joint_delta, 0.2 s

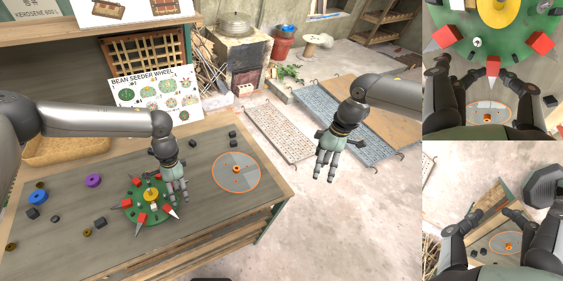R joints 97 53 -114 80 -72 7 -46, 569 -417 143, 0 0 -100, -96 29 0, 33, tips 0 -26 145, 23 102 129, 0 25 146, -23 101 131. L joints 89 28 -113 99 -66 -5 1, 498 139 74, 0 1 -100, 93 36 1, 18, tips 0 19 144, 23 -79 145, 0 -17 146, -23 -78 145. Torso joints 835. Base. Head 0 48. Camera 135 -1 730, 67 0 -75, 0 -100 0

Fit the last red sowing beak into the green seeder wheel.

R500500500500500500500501t500500500i500500500m500500500r500503497 L488497495488510493492486t500484493i500500500m500525488r500500500 B500500500
